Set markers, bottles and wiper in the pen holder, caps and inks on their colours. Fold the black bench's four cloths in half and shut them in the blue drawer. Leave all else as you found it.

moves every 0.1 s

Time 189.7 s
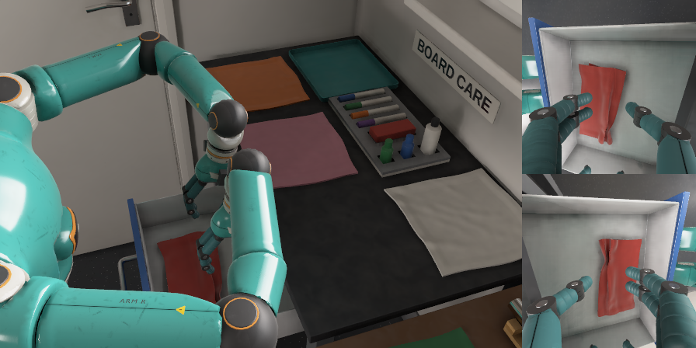C543 R484699403479598494407478470046t500468645i512531647m488531647e494643332 L472699439479598493593522530047t500532645i512469646m488469646e438642502

R500497500
hold
L500500500
hold
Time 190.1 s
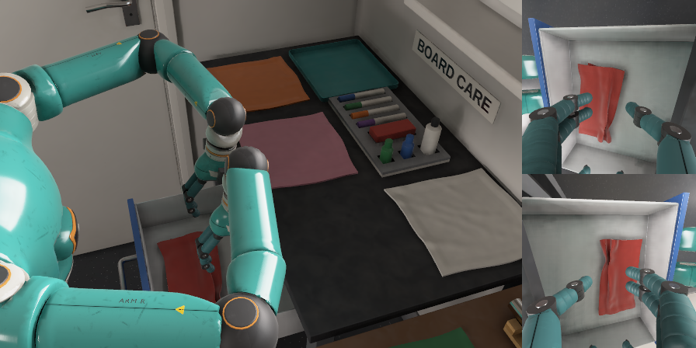C543 R484698403480598494407479470046t500468645i512531647m488531647e494643332 L472698439480598494593521530047t500532645i512469646m488469646e438641502

R499501500499503500500 L498500499499502500500
R496501499499507499500 L496501499499507499500
R494501498499511499500 L494501499499512499500
R493501497499515499500 L493501498499514499500
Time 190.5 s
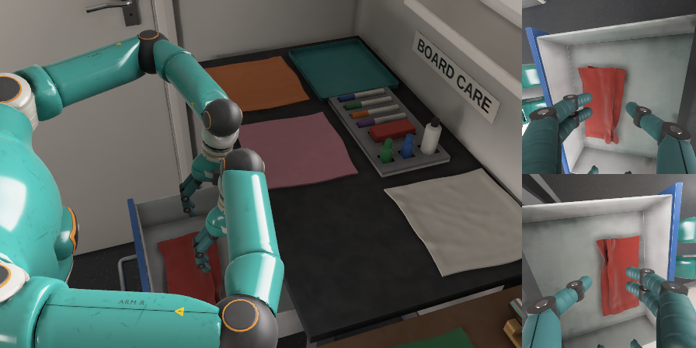C543 R482699402481598495404480482047t500468645i512531647m488531647e494643331 L470698438481598495596520517047t500532645i512469646m488469646e438641503

R492502497498516498500 L492502498498516498500
R492502497498517498500 L492502498498517498500
R491502497498517498500e500495494 L492502498498517498500
R491502496498517498500 L491502498498517498500
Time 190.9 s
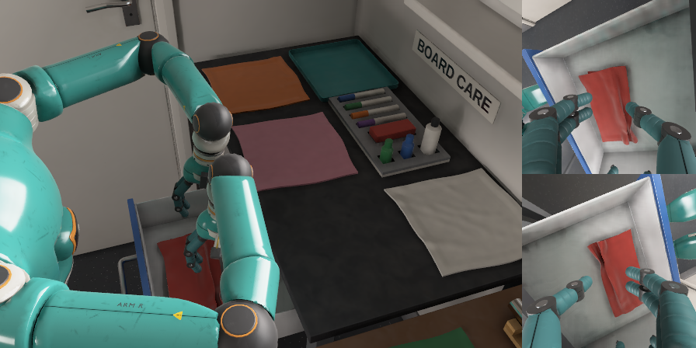C543 R478700401483599497402483508047t500468645i512531647m488531647e494642328 L467700437483598497598517492047t500532645i512469646m488469646e438642503

R491501497498517498500t500502500i500498500m500498500 L491502498498517498500t500498500i500501500m500502500
R491501497498517498500t500506499i500495499m500495499 L492501498498517498500t500494499i500504499m500504499
R491502497498517499500t500502500i500498500m500498500 L492502498498517498500t500498500i500501500m500501500
R492502497498517499500i500501500 L491502498498517498500t500501500
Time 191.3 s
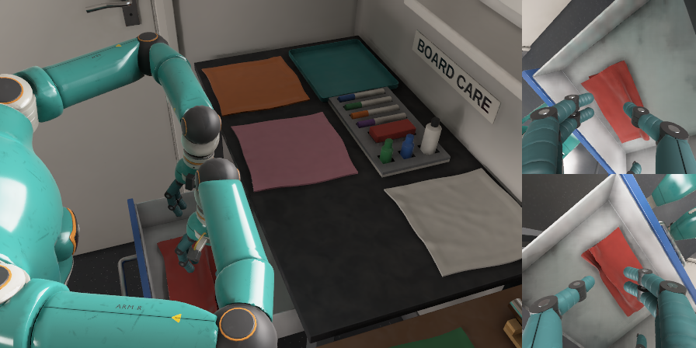C543 R474700399485599498407487534040t500471645i512528646m488529646e494641327 L463700436486599498593513466041t500529645i512471646m488471646e437643504

R492502497498516498500i500501500 L491502498498516498500t500502501e499498500
R491502497498517498500 L492502498498516498500
R491502497499517498500 L492502498498517498500i500501500
R491502497499517498500 L491502498498517499500
